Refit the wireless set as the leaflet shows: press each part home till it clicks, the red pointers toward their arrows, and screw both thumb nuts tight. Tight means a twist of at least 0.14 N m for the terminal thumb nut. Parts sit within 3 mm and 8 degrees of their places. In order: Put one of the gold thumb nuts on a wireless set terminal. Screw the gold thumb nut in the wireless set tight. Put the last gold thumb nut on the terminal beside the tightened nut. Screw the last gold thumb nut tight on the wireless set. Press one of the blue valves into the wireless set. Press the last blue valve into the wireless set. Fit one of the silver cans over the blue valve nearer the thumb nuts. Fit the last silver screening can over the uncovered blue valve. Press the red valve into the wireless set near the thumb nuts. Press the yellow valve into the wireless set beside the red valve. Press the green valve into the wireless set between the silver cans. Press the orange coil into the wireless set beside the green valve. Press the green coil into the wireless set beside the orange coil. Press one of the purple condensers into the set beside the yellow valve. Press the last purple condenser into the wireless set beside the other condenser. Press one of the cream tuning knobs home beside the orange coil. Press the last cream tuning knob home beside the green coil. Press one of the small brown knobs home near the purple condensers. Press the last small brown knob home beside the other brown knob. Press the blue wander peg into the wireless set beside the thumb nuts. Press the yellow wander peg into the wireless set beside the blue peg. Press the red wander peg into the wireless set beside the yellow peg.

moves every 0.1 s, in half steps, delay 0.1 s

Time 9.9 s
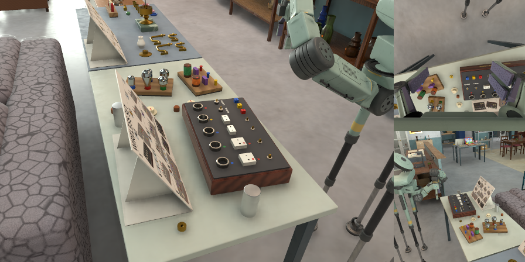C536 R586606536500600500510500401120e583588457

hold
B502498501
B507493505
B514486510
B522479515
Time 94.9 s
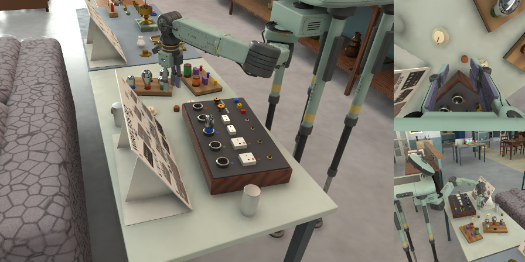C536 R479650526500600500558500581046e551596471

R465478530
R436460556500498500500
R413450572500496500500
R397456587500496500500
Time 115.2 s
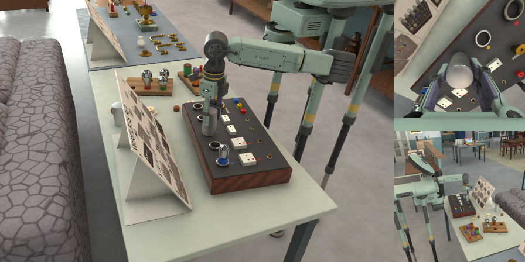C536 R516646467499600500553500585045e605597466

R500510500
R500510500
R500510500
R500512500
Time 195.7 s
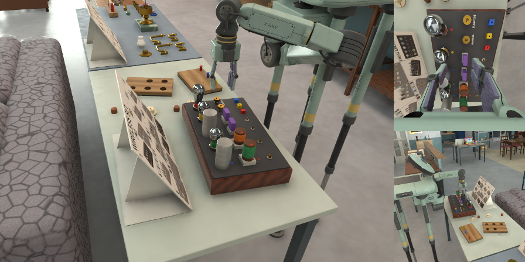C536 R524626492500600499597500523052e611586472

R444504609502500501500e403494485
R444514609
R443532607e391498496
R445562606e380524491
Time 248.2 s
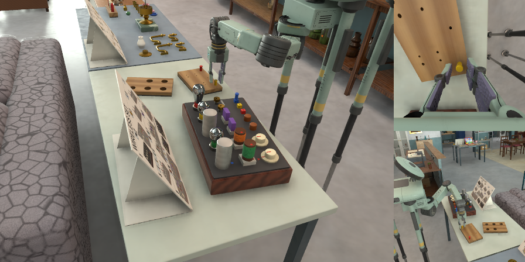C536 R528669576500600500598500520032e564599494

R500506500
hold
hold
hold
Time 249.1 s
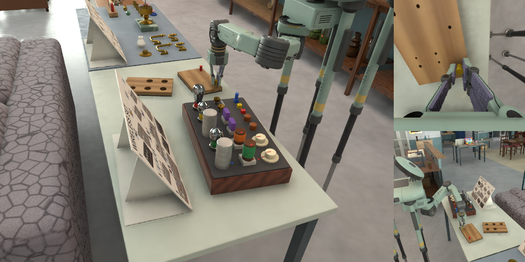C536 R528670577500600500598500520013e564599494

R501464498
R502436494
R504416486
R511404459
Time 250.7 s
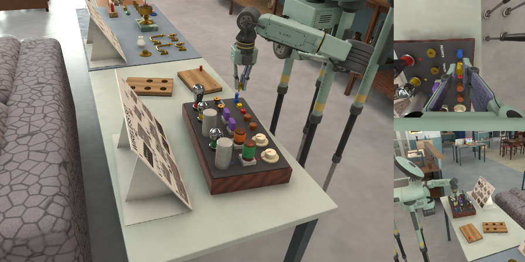C536 R546642514500600501598500520013e631599489

R503540490
R500524500
hold
hold
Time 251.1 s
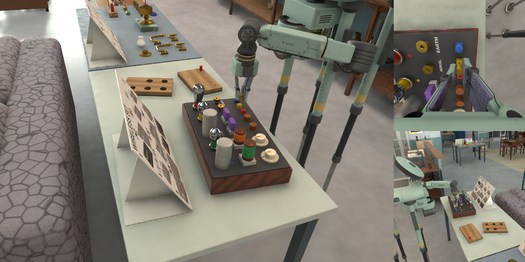C536 R547650510500600500598500520013e634599490

hold
R500502500
R499504502
R499506502
R500510500
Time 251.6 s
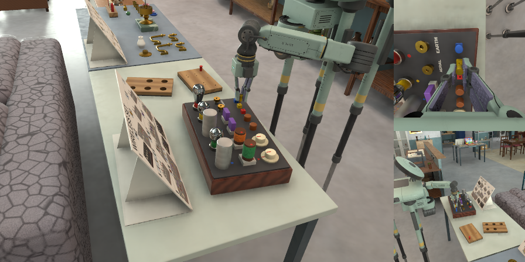C536 R547650510500600500598500520013e634600490

R500512500
R500512500
R500512500
R500512500
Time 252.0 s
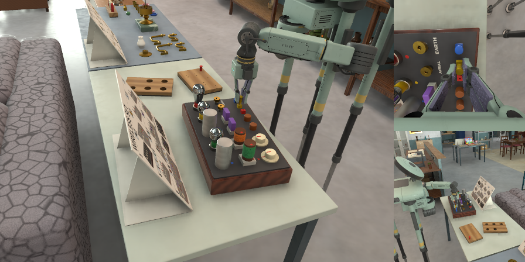C536 R547653510500600500598500520013e634601490

R500514500
R500516500
hold
R500502500
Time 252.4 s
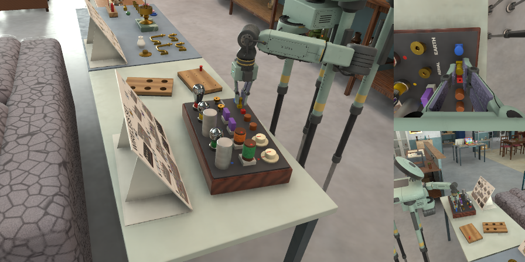C536 R547655510500600500598500520012e634602490

R500498500
hold
R500498500498500501500
hold
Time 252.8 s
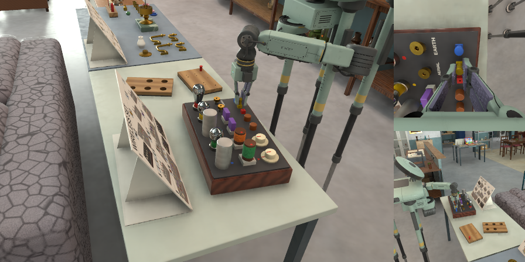C536 R547654510500600501598500520013e634602490

R500498500500500500500
R498498499500500500514
R500498500500500500511
hold
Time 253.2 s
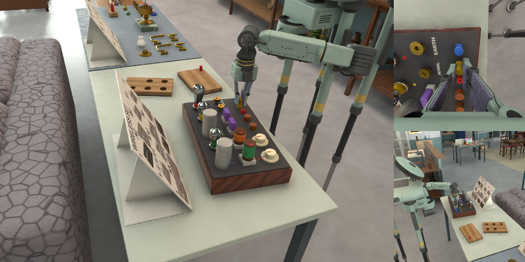C536 R547654510500600500598500520016e634601490

R500500500
R500494500500500500508
R500480500
R499464502
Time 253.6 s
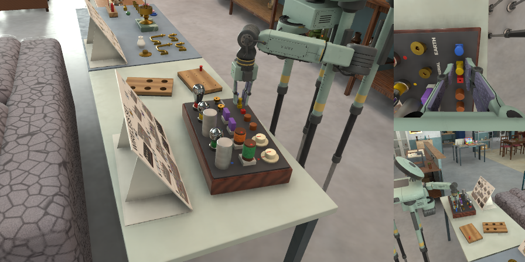C536 R547654510500600500598500520024e634601490

R498452506
R492456521
R482476551
R469494585
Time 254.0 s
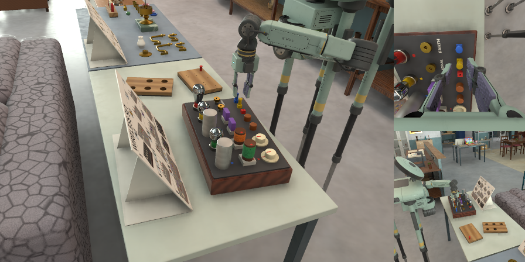C536 R546645513500600500598500520032e631596490

R461500610
R457500625e395470489
R457500633e374482490
R455502633e358492496
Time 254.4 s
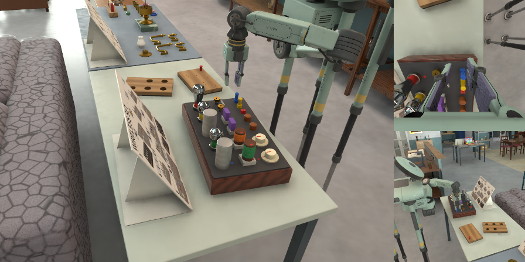C536 R538644536500600499598500520032e610589488

R455500633e347496507
R455500631e340508518
R456500635e336508535
R456502635e337512552
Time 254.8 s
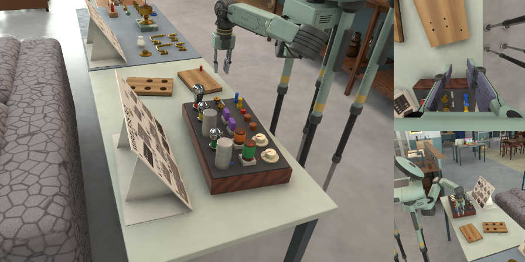C536 R528644564500600499598500520032e577589493

R455500631502500501500e356498569
R455506633e356512582
R455522631e371518590
R457540623e391516593
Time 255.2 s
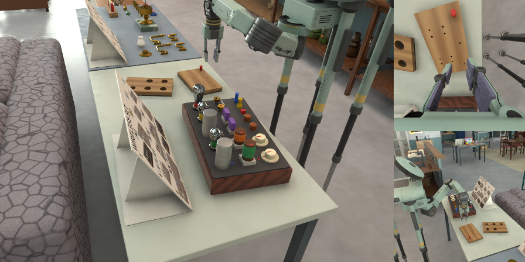C536 R520645588500600499598500520032e553589505

R461560610
R470564581
R483554547
R491532518
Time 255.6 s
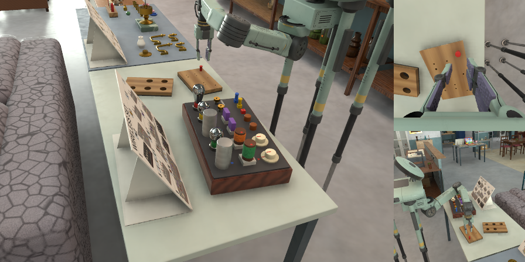C536 R512656611501600499598500520032e533593524

hold
hold
R501500498502500501500
hold
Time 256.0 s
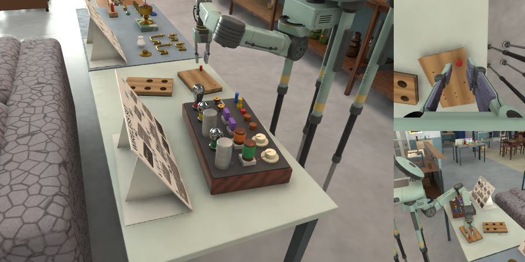C536 R511660613500600500598500520032e532594525

R500502500
R498506501
R498516501
R498536501
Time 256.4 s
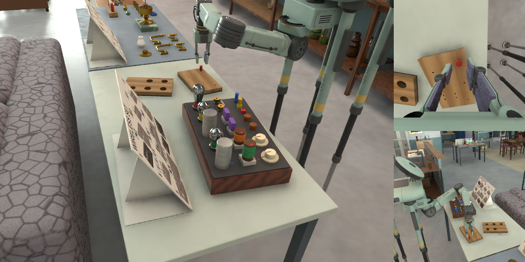C536 R511660613500600500598500520032e531595525

R499546502
R499544502
R500528500500500500475
R500514500
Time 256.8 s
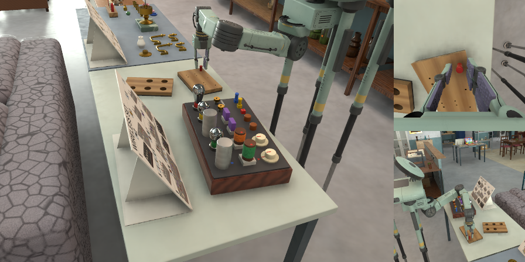C536 R511668613500600500598500520032e530598525

hold
hold
hold
hold
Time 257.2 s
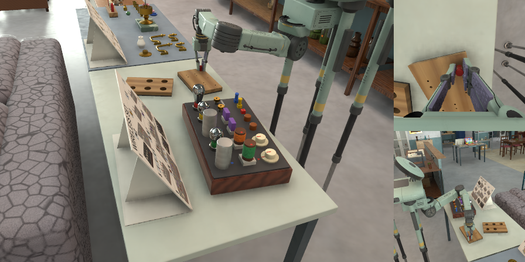C536 R511670613500600500598500520014e530599526

hold
hold
hold
hold
R500490500
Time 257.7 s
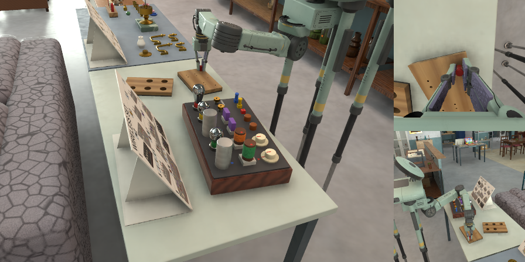C536 R511670613500600500598500520013e530599525

R500476500
R500456500
R501438498
R505428483
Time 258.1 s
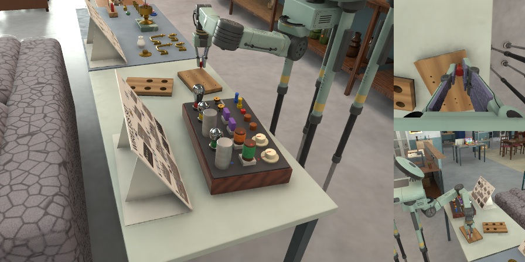C536 R511663613500600500598500520013e531597525

R512422462
R525426428
R533428399
R540442380
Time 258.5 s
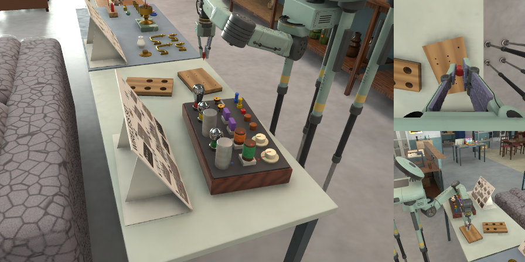C536 R515647603499600501598501520013e538590518

R541460374
R542478371
R543492369
R544500371e621538433
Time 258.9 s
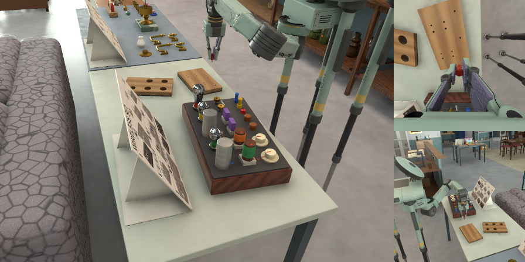C536 R523639577499600501598501520013e561593499

R542502371e641520444
R542502371e657496463
R544500371e655496479
R545500369e651498492
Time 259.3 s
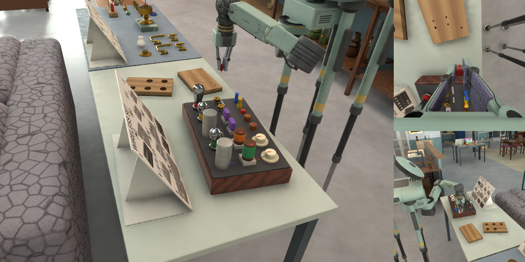C536 R532640550500600501598500520013e589597487

R541500374e637494507
R542502371e628496515
R542500371e616492524
R541502374e594494527
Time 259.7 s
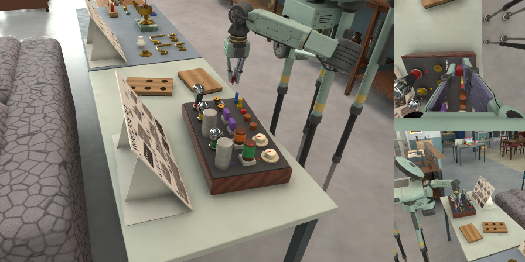C536 R541640523500600501598500520013e619597487

R538506386e571508521
R530526411
R517544444e533518507
R508548471e522490512
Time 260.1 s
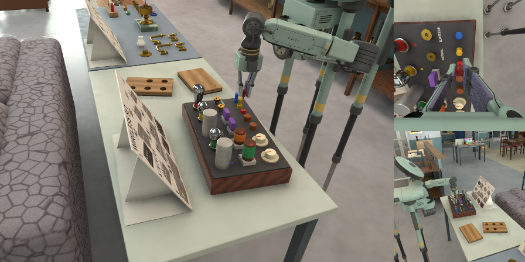C536 R548643503500600501598500520013e635600491

R503540490e512486509
R500522500e506500502
hold
hold
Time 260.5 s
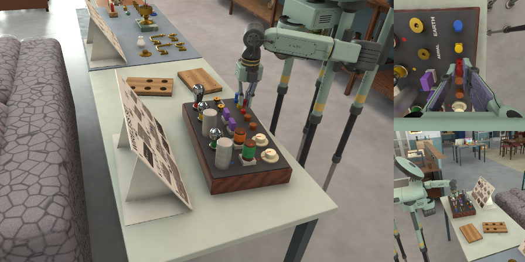C536 R549650500500600500598500520013e638599492

R500500500
hold
R499504502
R499506504
R499508504
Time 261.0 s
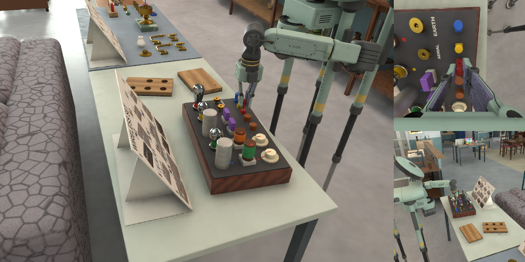C536 R549650501500600500598500520013e638599492

R499510502
R500510500
R500510500
R500510500
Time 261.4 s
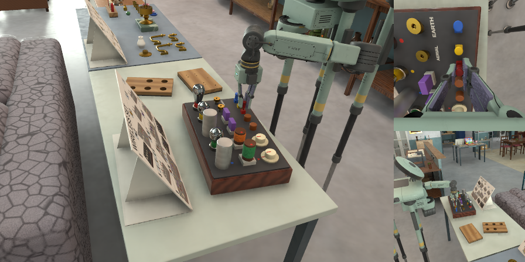C536 R549652501500600500598500520013e638600492

R500510500
R500512500
R500512500
R500514500
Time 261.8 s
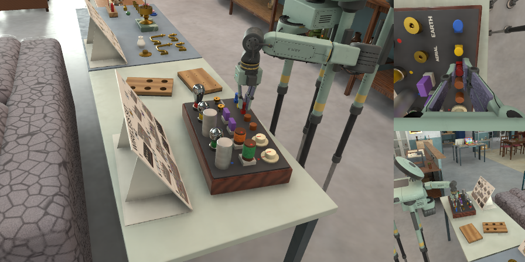C536 R549654501500600500598500520013e638601492

R500514500
R500506500
R500500500
R500498500
hold
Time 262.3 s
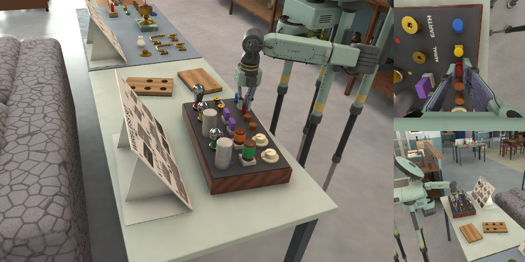C536 R549654501500600500598500520013e638601492

hold
R500498500499500502514
R500498500500500500510
hold
hold
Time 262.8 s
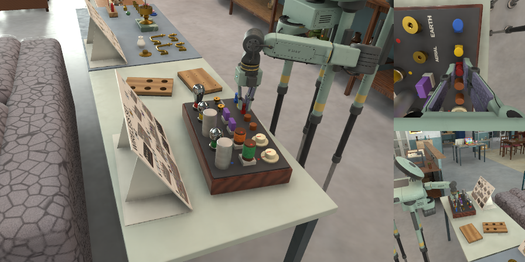C536 R549654501500600500598500520018e639601492

R500498500500500500537
R500488500498500501500
R501472498
R503450497500498500500
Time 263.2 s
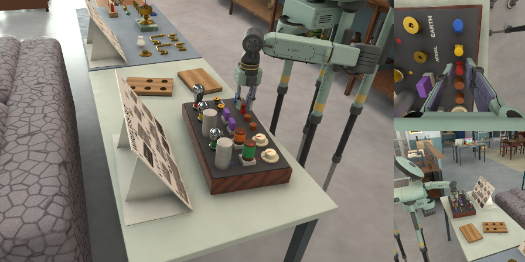C536 R549653501500600499598500520034e639600492

R511434489500494500500
R527426470500484500500
R544424452500476500500
R559420435500466500500
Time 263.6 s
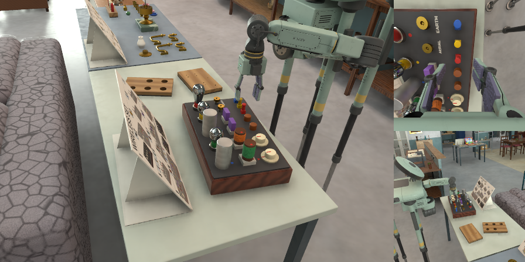C536 R551641498499600499597501525060e641596494

R567424427500462500500
R567438427500462500500
R561452433501466498500
R543474453501476498500
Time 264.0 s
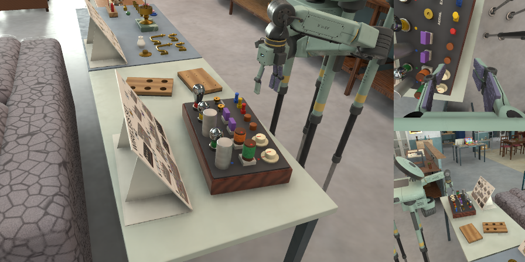C536 R566624482499600499586501551060e651590502

R526490472500484500500
R512498487
hold
hold
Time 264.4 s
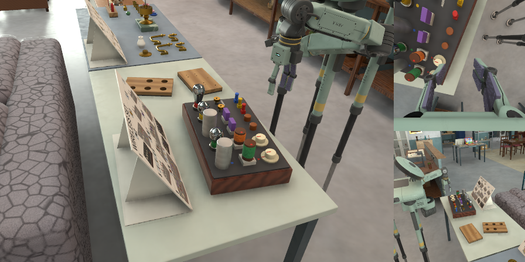C536 R571622477499600500581501559060e653590504

hold
hold
hold
hold
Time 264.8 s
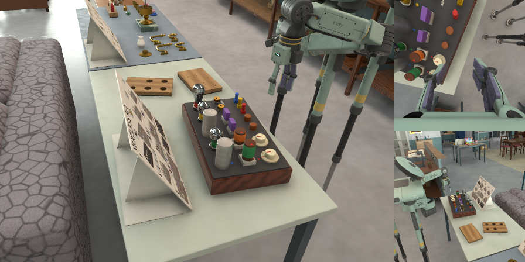C536 R571622477499600500581501559060e653590504

hold
hold
hold
hold
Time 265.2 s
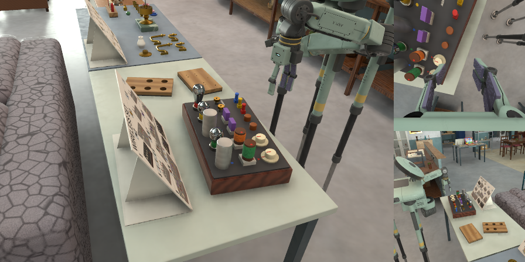C536 R571622477499600500581501559060e653590504

done
